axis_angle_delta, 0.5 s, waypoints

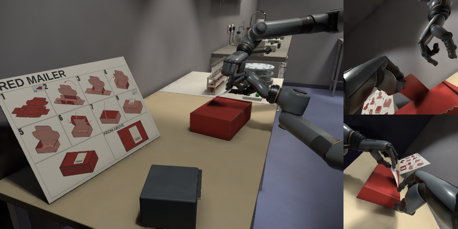R 565 -124 133, 6 25 -97, 23 94 26, 16, tips 17 23 124, 26 69 125, 6 44 75, -13 41 67. L 518 9 143, 90 9 -43, -43 -3 -90, 0, tips 17 -40 123, 24 -52 124, 6 -53 124, -14 -43 56. Base. Camera 186 910 404, 51 -78 -36, -84 -55 -1

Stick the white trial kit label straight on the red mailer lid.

right position: 0.0 0.0 0.0; gripper: 1.6; thumb: 0.0 0.0 0.0; index: 0.0 0.0 0.0; middle: 0.0 0.0 0.0; ring: 0.0 0.0 0.0
left position: -1.3 0.0 -2.5; rotation: -0.14 0.99 -0.01 1.8; thumb: 0.1 -1.1 -0.4; index: -0.1 0.9 -0.4; middle: 0.0 0.5 -0.3; ring: 0.0 0.0 0.0
base: 0.0 0.0 0.0
